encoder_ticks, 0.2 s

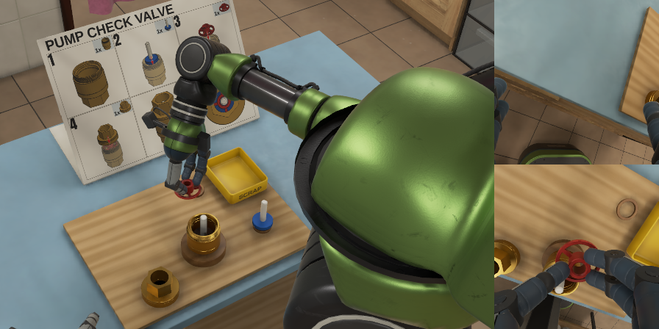R joints -5 33 56 39 -96 81, 635 -105 144, -1 -1 -100, 28 -96 1, 13, tips 0 -15 145, 12 16 146, -12 15 146. L joints 26 -1 84 67 -85 53, 534 256 100, 53 -27 -81, 6 -93 35, 126, tips 0 75 145, 12 -74 147, -12 -74 147. Torso joints 829. Camera -38 517 1128, 46 -53 -71, -73 -68 4
1992,2419,2685,2491,951,2967,13,0,-15,145,12,16,146,-12,15,146,2344,2037,3005,2814,1083,2657,126,0,75,145,12,-74,147,-12,-74,147,829

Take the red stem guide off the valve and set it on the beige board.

2005,2444,2620,2503,1066,3032,0,0,-9,143,12,10,144,-12,10,144,2344,2036,3006,2814,1083,2657,126,0,75,145,12,-74,147,-12,-74,147,829
